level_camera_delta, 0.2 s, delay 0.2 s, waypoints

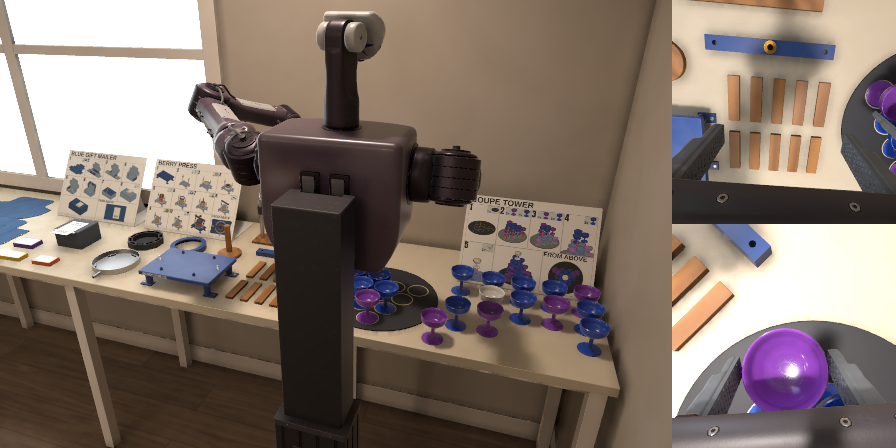R 43 797 1492, -21 91 35, 86 0 51, 80. L -168 612 1560, 0 100 0, 94 0 -33, 110. Base. Camera 877, 0 41 91, 100 1 0

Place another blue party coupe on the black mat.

R510470490500500501500 L501500500500500500500 B501500500
